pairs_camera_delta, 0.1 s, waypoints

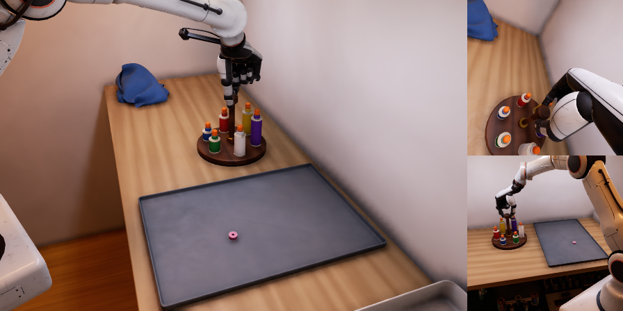R -5 -172 1087, -1 85 53, 25 -51 83, 18, tips 20 39 176, 21 94 178, 10 63 99, -14 59 88, -31 58 79. Base. Camera 603, 1 -85 -53

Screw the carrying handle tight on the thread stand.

position x=+0 y=-1 z=+0 rotation rx=+0.0 ry=+0.3 rz=+0.3 grip=+1 thumb thumb_x=-13 thumb_y=+1 thumb_z=+0 index index_x=+14 index_y=-1 index_z=+0 middle middle_x=+0 middle_y=+0 middle_z=-1 ring ring_x=+0 ring_y=+0 ring_z=+0 little little_x=+0 little_y=+0 little_z=-1 | base forward=+0 left=+0 turn_left=+0.0
